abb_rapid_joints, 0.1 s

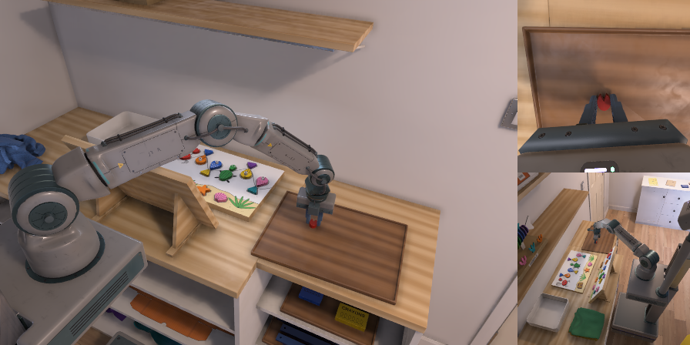R joints 31 73 -17 58 30 47 -65, 607 -418 26, 14 1 -99, 15 -99 1, 24. Torso joints 612. Base. Camera -266 -629 861, 73 34 -59, 44 -90 2
MoveAbsJ [31.5,73.1,-16.7,58.1,29.7,47.0,-64.5], vmax, fine, tool0;
g_MoveTo 23.7;
Set_torso [611.6];
Set_base [0.0,0.0,0.0];

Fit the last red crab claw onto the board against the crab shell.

MoveAbsJ [31.5,72.7,-16.7,58.5,29.6,47.0,-64.6], vmax, fine, tool0;
g_MoveTo 0.0;
Set_base [0.1,0.0,0.0];
